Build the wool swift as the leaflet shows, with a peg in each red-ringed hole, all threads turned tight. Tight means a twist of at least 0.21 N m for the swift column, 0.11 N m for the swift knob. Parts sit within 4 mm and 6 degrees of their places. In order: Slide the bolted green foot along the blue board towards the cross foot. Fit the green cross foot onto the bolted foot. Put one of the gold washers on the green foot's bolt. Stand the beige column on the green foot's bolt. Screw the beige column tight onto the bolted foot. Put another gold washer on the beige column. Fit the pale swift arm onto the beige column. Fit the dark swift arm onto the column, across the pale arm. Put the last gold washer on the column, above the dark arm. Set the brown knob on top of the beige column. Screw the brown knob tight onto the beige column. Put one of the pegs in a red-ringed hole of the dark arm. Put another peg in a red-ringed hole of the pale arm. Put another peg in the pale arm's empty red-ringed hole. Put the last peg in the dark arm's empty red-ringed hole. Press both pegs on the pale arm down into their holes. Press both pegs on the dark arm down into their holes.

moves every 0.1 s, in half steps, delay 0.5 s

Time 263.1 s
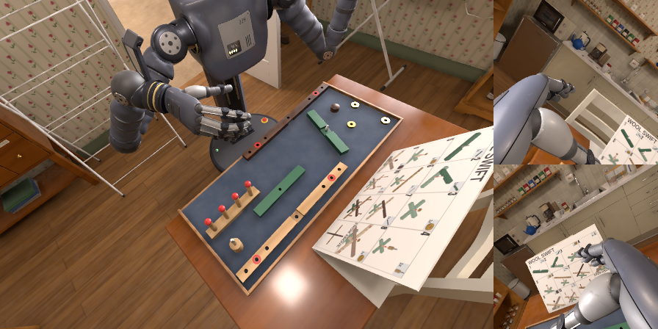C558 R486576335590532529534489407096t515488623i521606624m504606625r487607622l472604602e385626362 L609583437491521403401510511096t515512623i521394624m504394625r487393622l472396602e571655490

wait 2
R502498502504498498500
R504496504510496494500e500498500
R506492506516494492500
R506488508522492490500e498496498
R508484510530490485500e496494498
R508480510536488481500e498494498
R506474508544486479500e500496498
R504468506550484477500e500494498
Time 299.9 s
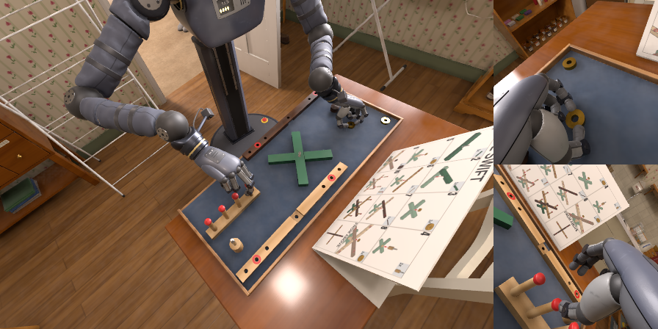C558 R478628313514594468589474462046t515516625i524577626m506577625r490540566l479540559e376591368 L574662382508594467403500477012t518472607i518436608m506456568r490460560l479461555e559628471

L427464463504520490500e481498456
L417472457502522492500r500499499e475498452
L413480456500522496500e469498455
L413488458500522498500e465500457
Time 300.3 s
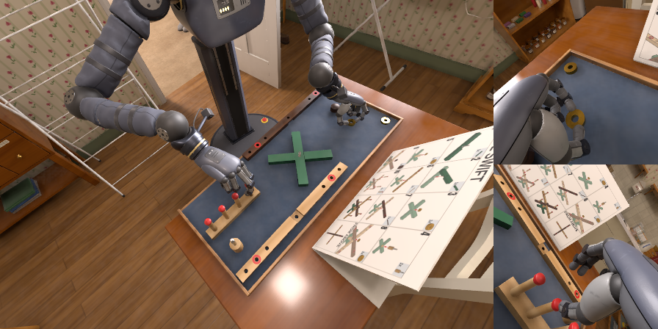C558 R478628313514594468589474462046t515516625i524577626m506577625r490540566l479540559e376591368 L573657382508594467402501479012t518472607i518436608m506456565r490459558l479460553e560628470

L413492456498522500500e465498459
L413496456498522504500e465498461
L415500457500524506500e465496465
L423504459500524508500e469496471
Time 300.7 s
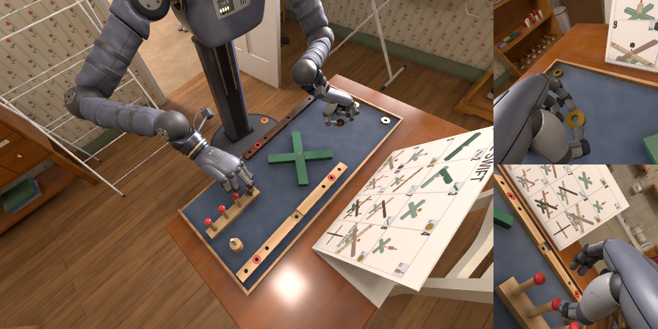C558 R478628313514594469589474462046t515516625i524577626m506577625r490540566l479540559e376591368 L559649374510594467401508493012t518472607i518436608m506455564r490458557l478459552e557627461

L437506467500522510500
L456510477502520510500
L474510486502514508500
L492504494500506504500
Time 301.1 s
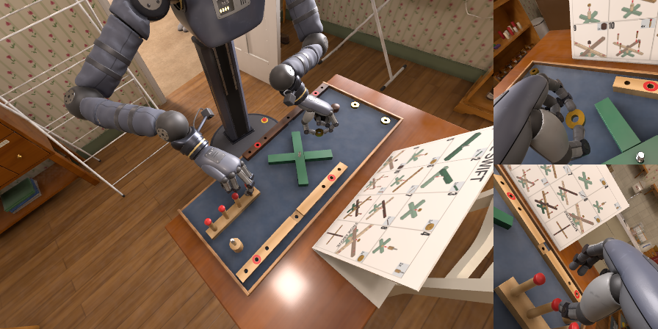C558 R478628313514594468589474462046t515516625i524577626m506577625r490540566l479540559e376591368 L540647364504594466401508509012t518472607i518436608m506455564r490458557l478459552e549626452

hold
hold
L500500502
hold
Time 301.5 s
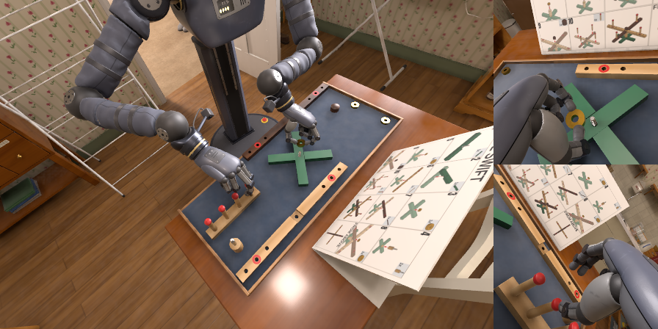C558 R478628313514594468589474462046t515516625i524577626m506577625r490540566l479540559e376591368 L525649357493594467403502526012t518472607i518436608m506455564r490458557l478459552e544626447

L500500500
L502504492
L504506484500500502500
L504508482
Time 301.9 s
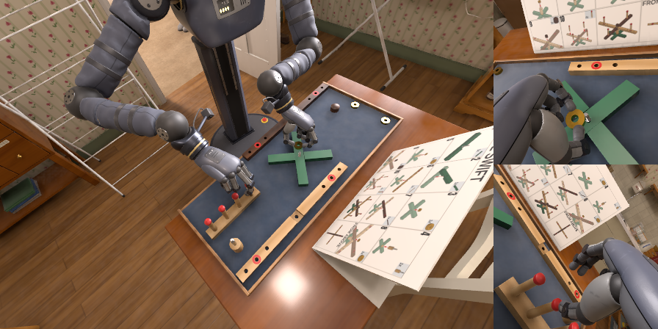C558 R478628313514594468589474462046t515516625i524577626m506577625r490540566l479540559e376591368 L524649356491594467404500528012t518472607i518436608m506455564r490458557l478459552e543626446

L504508482
L502506488
L502506496
L502508502
L500512502
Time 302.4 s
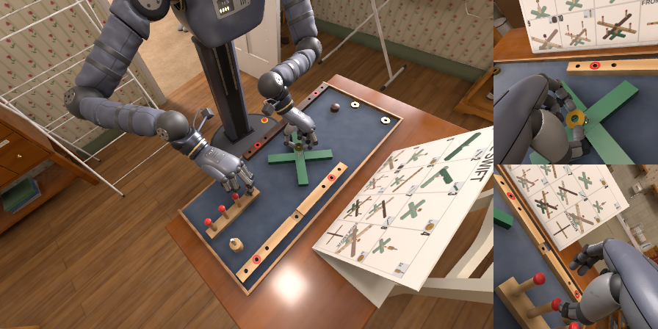C558 R478628313514594468589474462046t515516625i524577626m506577625r490540566l479540559e376591368 L524650354490594467404500528012t518472607i518436608m506455564r490458557l478459552e543625446

L500518500
L500522500
L500520502
L500516502
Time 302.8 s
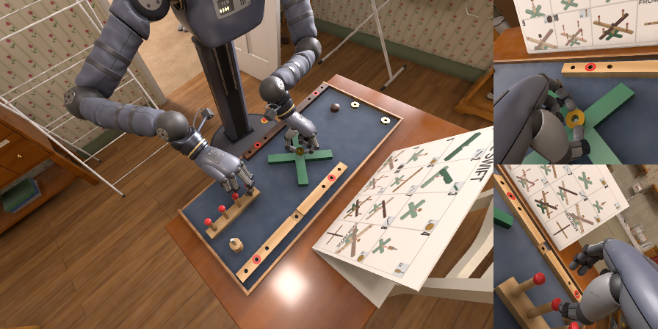C558 R478628313514594468589474462046t515516625i524577626m506577625r490540566l479540559e376591368 L525652352490594467404499528012t518472607i518436608m506455564r490458557l478459552e542625444

hold
hold
hold
R498496482504498504500t500499500i500501500m500501500 Lt499498499i500503499
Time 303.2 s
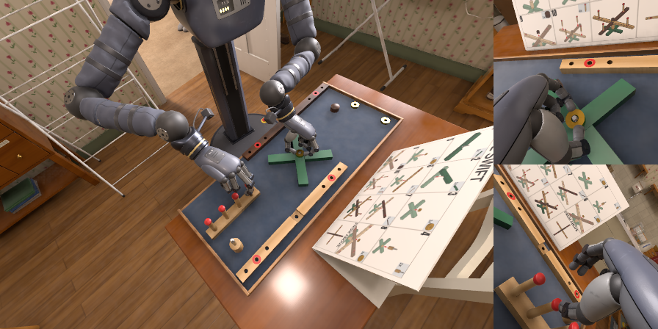C558 R478628313514594468589474462046t515516625i524577626m506577625r490540566l479540559e376591368 L525656352490594468404499528012t518472607i518436608m506455564r490458557l478459552e542626446

R493492462510494508500 L500498500t499500500i500501500
R489492442512492508500 L500490498t500502500i500499500
R487498428510492508500 L500480498t500503500i500497500e508494494
R485502418512490510500 L500466500t500504500i500496499e512490492
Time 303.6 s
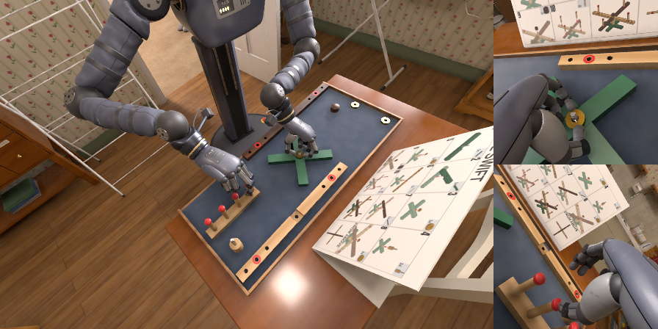C558 R478628313514594468589474462046t515516625i524577626m506577625r490540566l479540559e376591368 L525658352490594467404499528012t518472607i518436608m506455564r490458557l478459552e541626446

R484508414516490510500 L504454502t499505500i499493500m500501504r500502502l500501502
R485514420520490512500 L514438506498500494500i499495500m500501507r500503504l500501503
R487522432522492512500 L526430512498498488500m500501507r500501506
R493524452520494510500 L546430519498498486500m500500506l501502503
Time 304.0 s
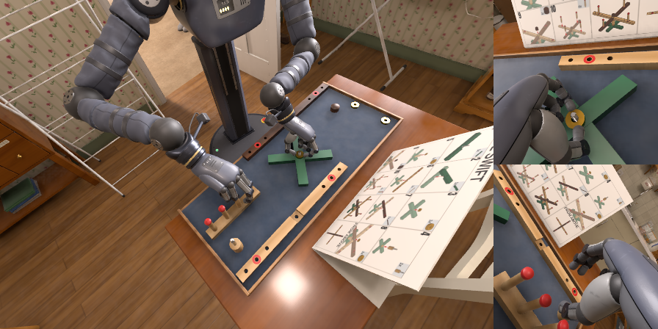C558 R477627306511596474591480464048t515515625i524578626m506578625r490540566l479540559e379589364 L525657352490594467404499528013t517473607i518435608m506455564r490458557l478459552e541626446

R496524472516496508500 L566438527500498484500r500500503l501502503e550484507
R498514488510498506500 L579450535500496484500r500500502l501501503e560484517
L585458537500496486500m500500501r500500502
L589466536500498488500m500500501r500500502
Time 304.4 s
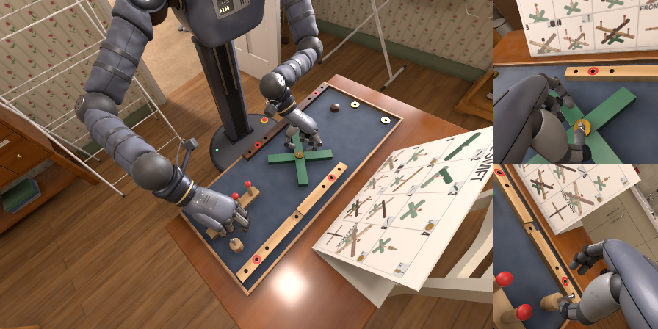C558 R473629289505599487595491469048t515515625i524578626m506578625r490540566l479540559e392590356 L526647352491594467404501528021t517479607i517428608m506457567r490460559l478460553e544624444

L591472536500498490500l500500501
L593480536502498490500l500500501e561484547
L593486536504498492500e561480549
R500500500 L593488538504498492500
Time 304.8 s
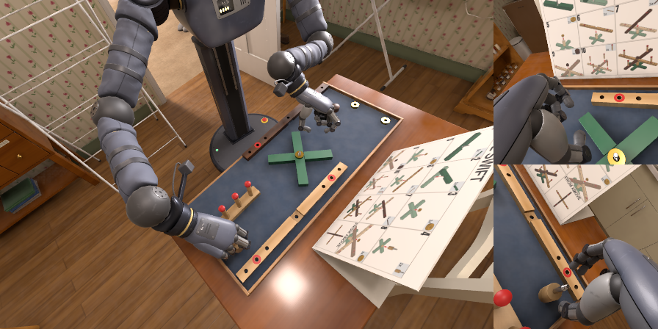C558 R472634282500600500596500472048t515515625i524578626m506578625r490540566l479540559e404589351 L540633358503594466404512526022t516479607i517428608m506457573r490460564l479462557e554621445

L595492538504498494500
L595494538504500494500
L593498538504500494500e545476559
L587504536502498494500e539476557
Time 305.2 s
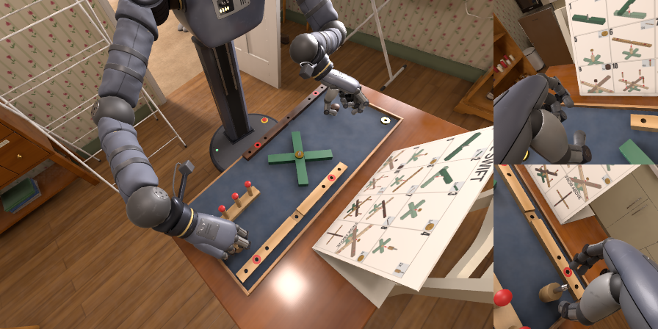C558 R472634282500600500596500471048t515515625i524578626m506578625r490540566l479540559e404589351 L560627366511593466405520525022t516479607i517428608m506457574r490460566l479462559e566618455

L579508531502498494500e529480551
L560512525502498494500
L542514517502498494500
L520510508
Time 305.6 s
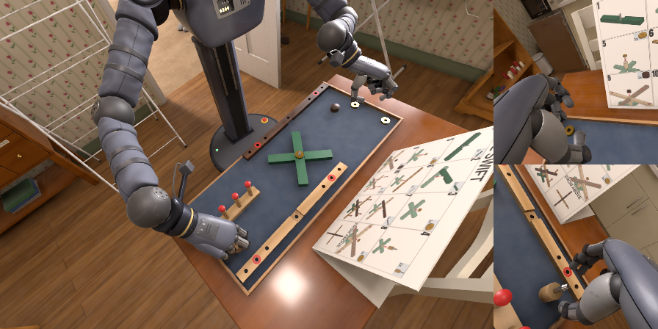C558 R472634282500600500596500471048t515515625i524578626m506578625r490540566l479540559e404589351 L581625375516594469406524524022t516479607i517428608m506457574r490460566l479461559e577614467

L506504502500500498500
hold
hold
R500518502
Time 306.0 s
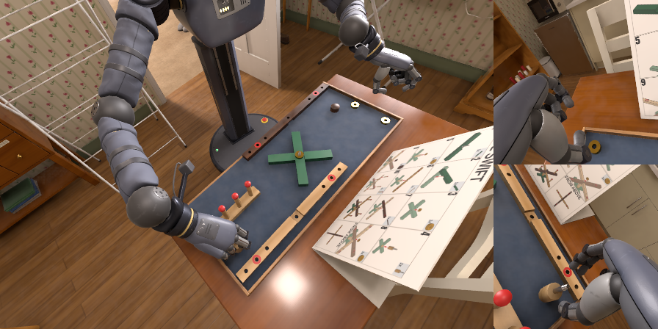C558 R472634282500600500596500471048t515515625i524578626m506578625r490540566l479540559e404589351 L597627382520594471407527524022t516479607i517428608m506457574r490460566l479461559e584610478

R500536502
R500542500
R498536498498500498500
R500530500
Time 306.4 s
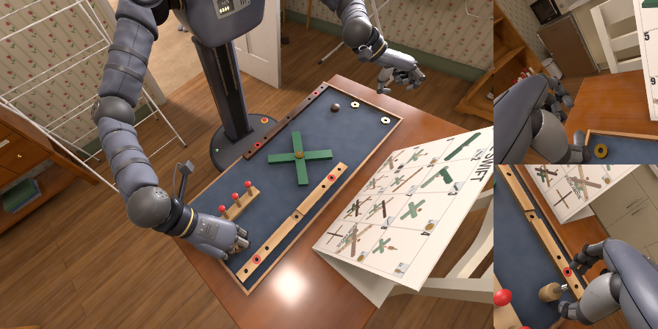C558 R472634282500600500596500471048t515515625i524578626m506578625r490540566l479540559e404589351 L600628383522593472407529524022t516479607i517428608m506457574r490460566l479461559e584609480

R500528502
R500526502
R500526500
R500526500
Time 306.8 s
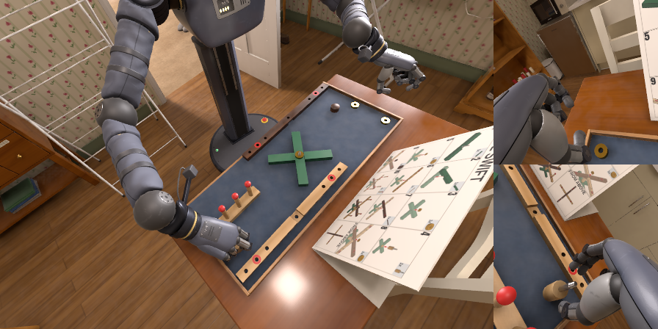C558 R472640282500600500596500471048t515515625i524578626m506578625r490540566l479540559e405591352 L600628383522593472407529524022t516479607i517428608m506457574r490460566l479461559e584609480

R500526500
R500516500
hold
hold
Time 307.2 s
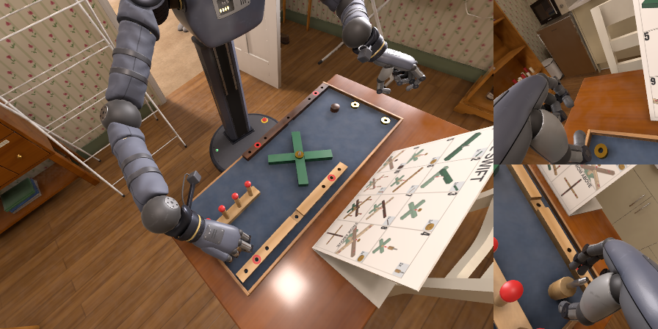C558 R472646282501600500596499472048t515515625i524578626m506578625r490540566l479540559e406594353 L600628383522593472407529524022t516479607i517428608m506457574r490460566l479461559e584609480

hold
hold
Rt500509500i500491500m500491500
Rt500513500i500488500m500488500
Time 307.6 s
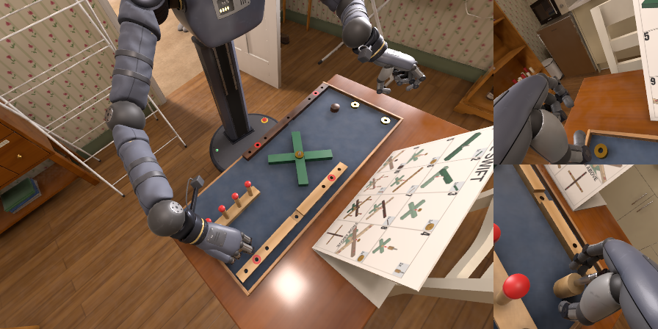C558 R472651282501600500596499472048t515515625i524578626m506578625r490540566l479540559e408596354 L600628383522593472407529524022t516479607i517428608m506457574r490460566l479461559e584609480

Rt500512500i500487500m500488500
Rt500502499i500498499m500498499
Rt501506498i499498499m500498498r500501499l500500499
Rt501513496i499496498m500495497r500500497l500500497
Rt501516496i499493499m500493498
Rt501514496i499493498r500500497l501500498
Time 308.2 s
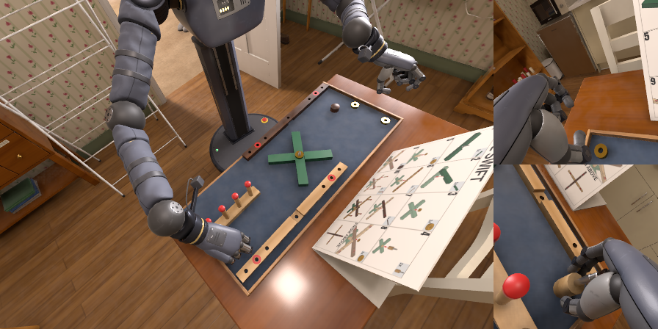C558 R472651282500600500596499472029t515525625i524569626m506569626r490540566l479540559e407596354 L600628383522593472407529524022t516479607i517428608m506457574r490460566l479461559e584609480

Rt501514497i499491498m500492498r500500497l501501498
Rr500500497l501501498
Rt501515496m500492497r500500497l500500498
Rr500500497l500500498
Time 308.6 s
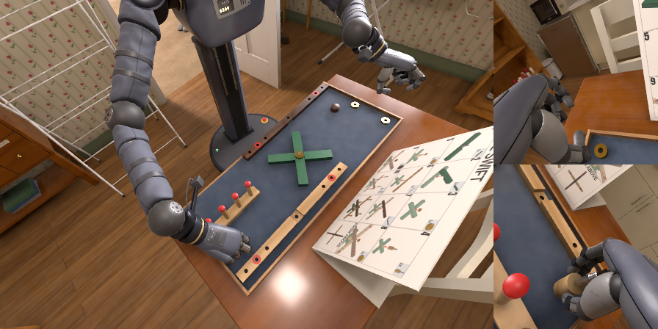C558 R472651282500600500596499472025t515527624i524567625m506568625r490540564l479540557e407596354 L600628383522593472407529524022t516479607i517428608m506457574r490460566l479461559e584609480

hold
R500494500r500501498l500501498
R500484500
R502472504496494500500
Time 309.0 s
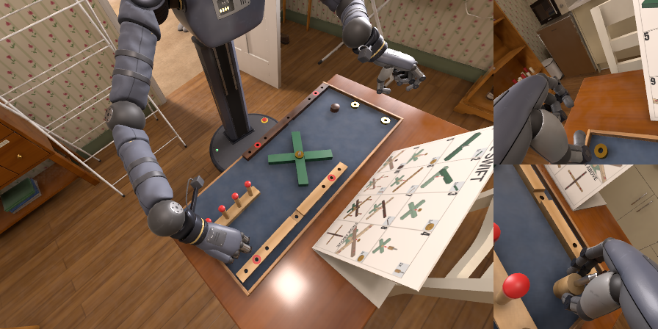C558 R472651282500600500596499471025t515527624i524566625m506567625r490540560l479540554e407596354 L600628383522593472407529524022t516479607i517428608m506457574r490460566l479461559e584609480

R506464512490486498500r499501499l500501499
R516460528482476496500
R531462545474464494500e462496511
R545466563472456494500r500502499
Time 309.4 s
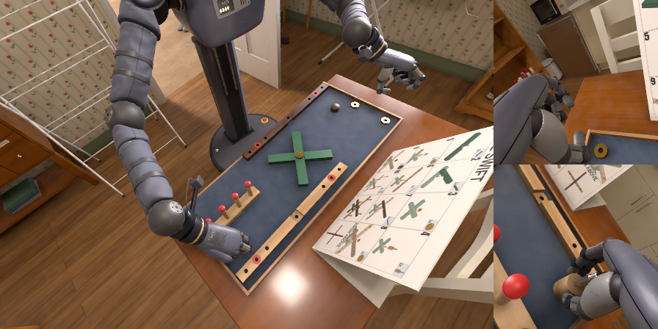C558 R472651282500600500596499472024t515527624i524566625m506567625r491540558l479541552e407596354 L600628383522593472407529524022t516479607i517428608m506457574r490460566l479461559e584609480

R555472575472454494500
R561478581474452496500
R565482583480452498500
R565486583486454500500
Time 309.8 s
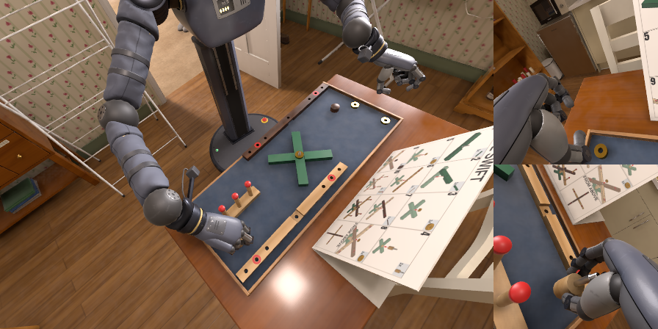C558 R475643286503599489599495485024t515527624i524566625m506567625r490541557l478542551e403595354 L600628383522593472407529524022t516479607i517428608m506457574r490460566l479461559e584609480

R565490581490456502500
R565494581494456506500
R567494581498456508500
R569496581504454512500
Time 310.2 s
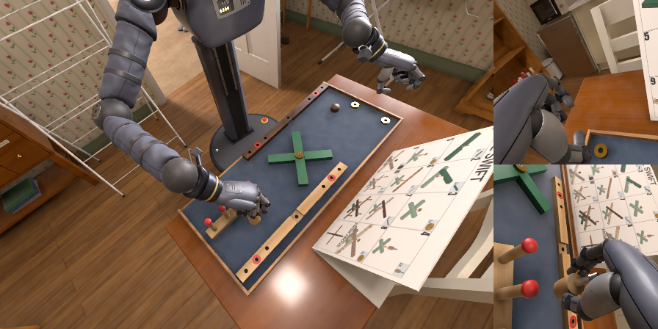C558 R487637302513595472597493522024t515527624i524566625m506567625r490543556l478542551e397595357 L600628383522593472407529524022t516479607i517428608m506457574r490460566l479461559e584610480

R569498581508454514500
R567500579510454518500
R567504577514452522500
R563508569516452524500
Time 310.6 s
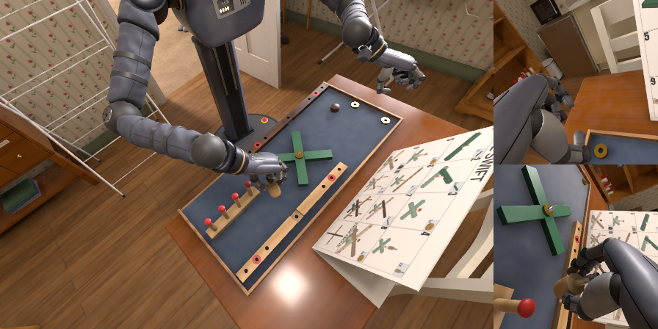C558 R502635320520594471585499553024t515527624i524566625m506567625r490543556l478542551e404598356 L600628383522593472407529524022t516479607i517428608m506457574r490460566l479461559e584610480

R553510557516456524500
R539510541514464522500
R522510524510472516500
R510508512506482510500 L498498500
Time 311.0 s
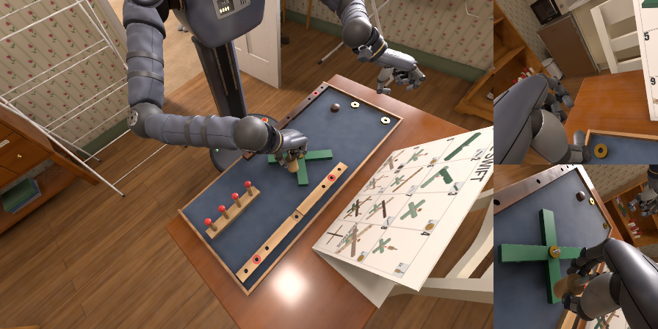C558 R518635340515598486557503582024t515527624i524566625m506567625r490543556l478542551e428598352 L600628383522593472407529524022t516479607i517428608m506457574r490460566l479461559e584610480

R502504504
hold
hold
hold
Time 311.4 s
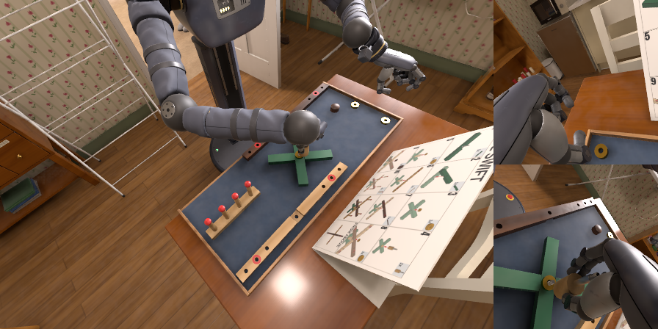C558 R526638349503600498533501594024t515527624i524566625m506567625r490543556l478542551e446595353 L600628383522593472407529524022t516479607i517428608m506457574r490460566l479461559e584610480

R496504502
R490506506502500500500
R488508508
R488508506
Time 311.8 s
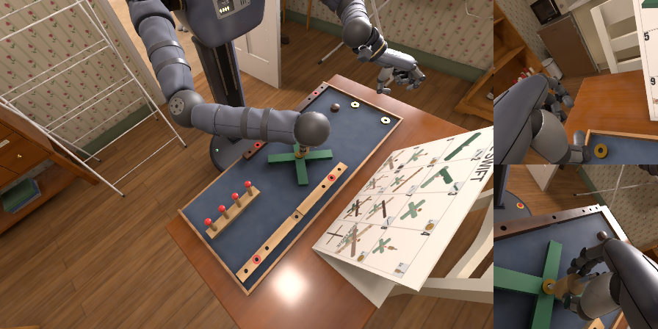C558 R527638350500600500528500596024t515527624i524566625m506567625r490543556l478542551e452594354 L600628383522593472407529524022t516479607i517428608m506457574r490460566l479461559e584610480

R492508504
R498508502500504502500e494496496
R500508500500518502500e482504498
R500506500500530500500e470514501
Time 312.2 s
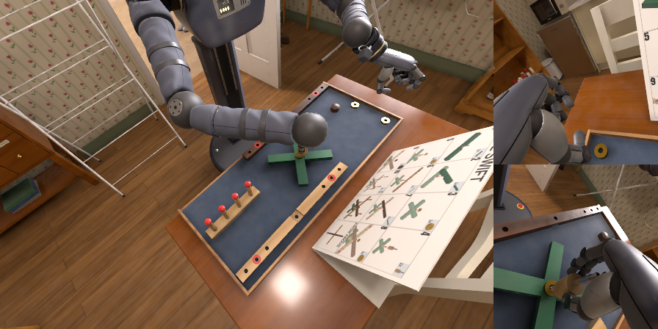C558 R526639351500600501528499596024t515527624i524566625m506567625r490543556l478542551e450595354 L600628383522593472407529524022t516479607i517428608m506457574r490460566l479461559e584610480

R498504500500522498500
hold
R500500500500502500500
hold
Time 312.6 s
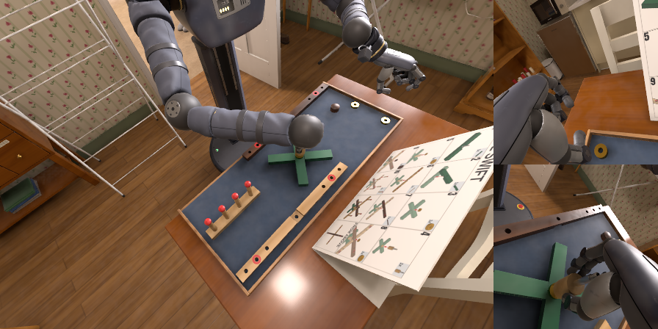C558 R525642352499600501534500594024t515527624i524566625m506567625r490543556l478542551e447596354 L600628383522593472407529524022t516479607i517428608m506457574r490460566l479461559e584610480

hold
R498504500
R500508500
R500508502
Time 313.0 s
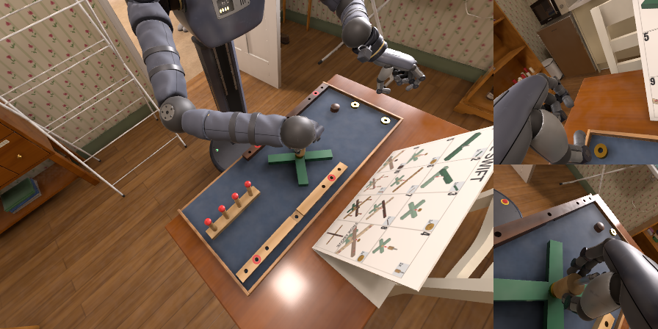C558 R524642352500600501543499590024t515527624i524566625m506567625r490543556l478542551e444597354 L600628383522593472407529524022t516479607i517428608m506457574r490460566l479461559e584610480

R500508502500504502500
R500506500500528502500
R500502500500556500500
R498502500498582500500
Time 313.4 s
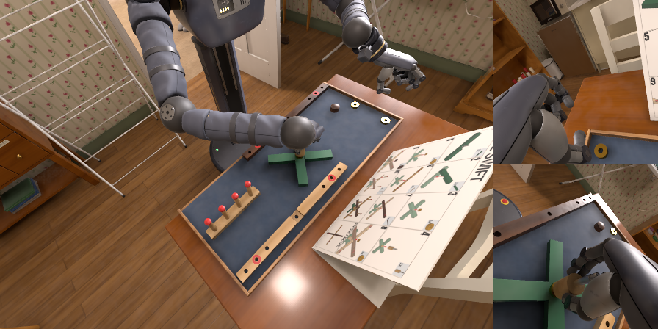C558 R524643352500600501543499590024t515527624i524566625m506567625r490543556l478542551e444598354 L600628383522593472407529524022t516479607i517428608m506457574r490460566l479461559e584610480

R498504500500600500500
R500504500500606498500e426536523
R500502500500608498500e453562549
R500502500500610500500e477570560
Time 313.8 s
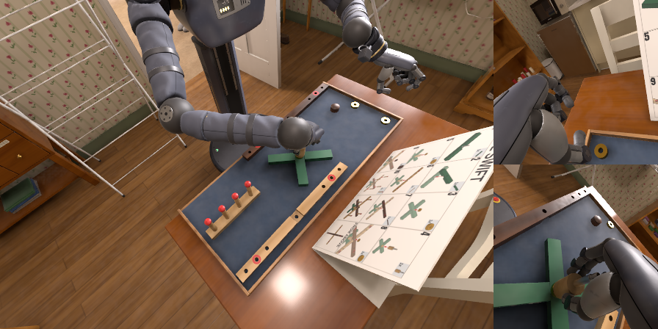C558 R524644352499600501561500579024t515527624i524566625m506567625r490543556l478542551e439600354 L600628383522593471407529524022t516479607i517428608m506457574r490460566l479461559e584610480

R500504500500612500500
R500504500500612500500
R500502498500612500500
R500502498498612500500
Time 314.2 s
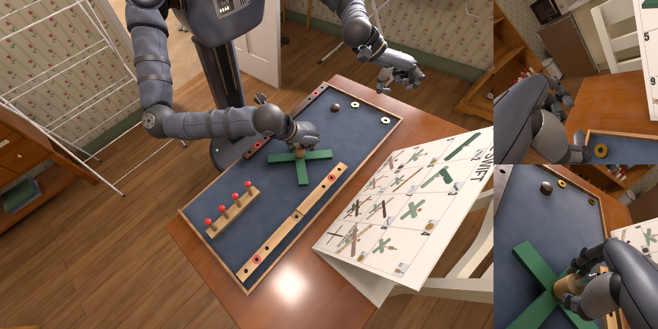C558 R524644352500600500597500525024t515527624i524566625m506567625r490543556l478542551e427605357 L600628383522593472407529524022t516479607i517428608m506457574r490460566l479461559e584609480

R498502498498612502500e581532553
R498502500500612502500
R500502498500610502500
R498502498498596502500
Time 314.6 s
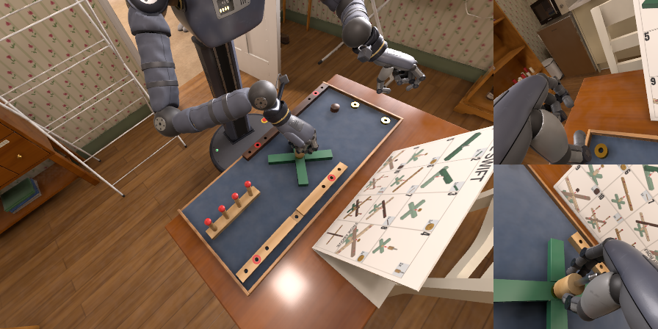C558 R524644352501600501584500446024t514527624i524566625m506567625r490543556l478542551e426618369 L600628383522593472407529524022t516479607i517428608m506457574r490460566l479461559e584609480

R498502500498574502500m499493499e575500547
R498502500500542502500
R498502500500516502500
R498502500
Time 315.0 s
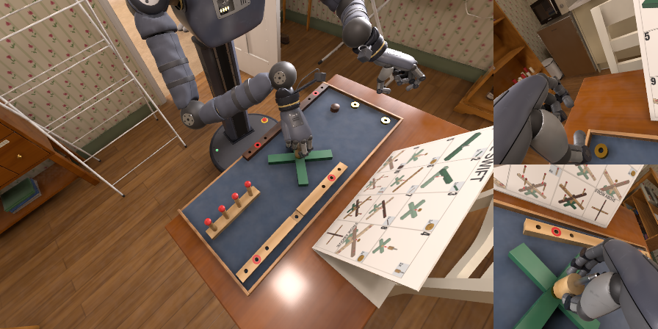C558 R525644352501600501517500402024t515527624i524566625m506567625r490543556l478542551e442626380 L600628383522593472407529524022t516479607i517428608m506457574r490460566l479461559e584610480

hold
Rt501513497i499494499m500495498
Rt500505499i500498499m500498499
R498500500502496500500t500499500i500501500m500501500e498504508
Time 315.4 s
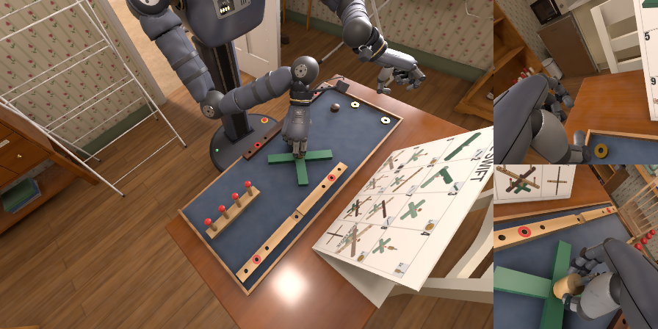C558 R525644352501600499472500404024t515527624i524566625m506567625r490543556l478542551e457626390 L600628383522593472407529524022t516479607i517428608m506457574r490460566l479461559e584610480

R498498500504474500500t500498500i500502500m500502500
R500498500504448500500t500497500i500503500m500503500
R500500500506422500500t500496500i500504500m500504500
R500500498508404502500e419498451
R500498498506394502500m500503500r500499502l500499501e411476424
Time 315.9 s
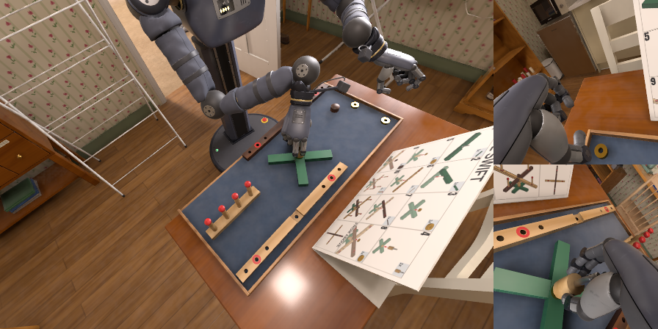C558 R524644352500600499471499404026t515526624i525567625m506567625r490543556l478542551e458626390 L600628383522593472407529524022t516479607i517428608m506457574r490460566l479461559e584610480

R500498500508392502500i499501500r500498506l501498505
R500500500508394504500r500499504l500498504
R502498500506394504500r500497504l500499506
R502498500504394504500m501500500r500498504l500499504
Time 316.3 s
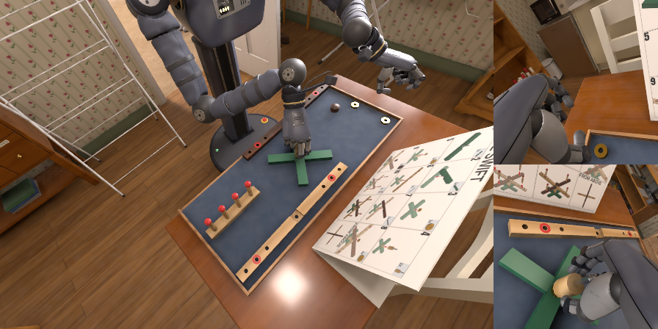C558 R524644352499600503515504401033t515522624i525571625m506571625r490543556l478542551e450627387 L600628383522593472407529524022t516479607i517428608m506457574r490460566l479461559e584610480

R502498500504394506500l501499504
R502498500502394506500
R502498502502394506500r500501502
R502498502500394506500
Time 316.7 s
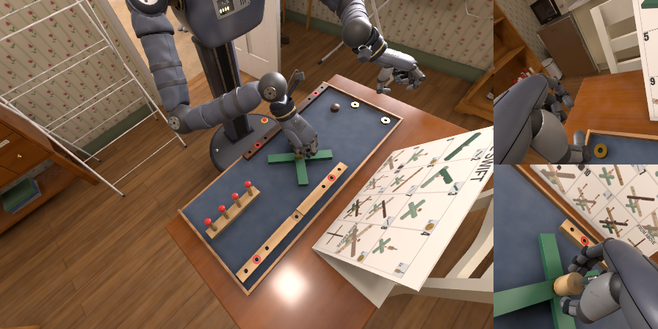C558 R524644352490599504586510450036t515521624i524572625m506573625r490541561l478540556e432620370 L600628383522593472407529524022t516479607i517428608m506457574r490460566l479461559e584610480

R502498502498394506500
R500498502496394506500
R500498504494394504500
R498500504494394502500
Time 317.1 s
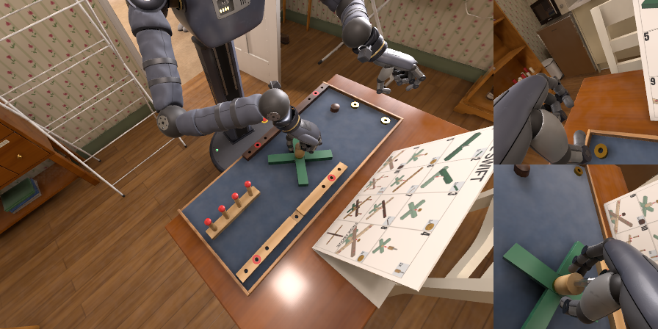C558 R524644352485599497597515517036t515521624i524572625m507573625r490539564l479539560e432612363 L600628383522593472407529524022t516479607i517428608m506457574r490460566l479461559e584610480

R496500502492396502500
R496500500494412500500
R498500500496430500500
R500500500498460500500
